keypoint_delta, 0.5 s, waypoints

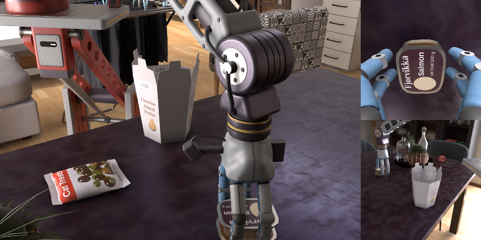R 94 400 486, 0 100 -1, -6 1 100, 86, tips 19 -51 147, 18 51 147, -18 51 147, -18 -50 147. Base. Camera 451, 0 43 90, 100 0 0

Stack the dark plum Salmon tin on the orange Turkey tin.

R495475505500500496500500504t500499500i500502500m500502500r500499500 B500500500
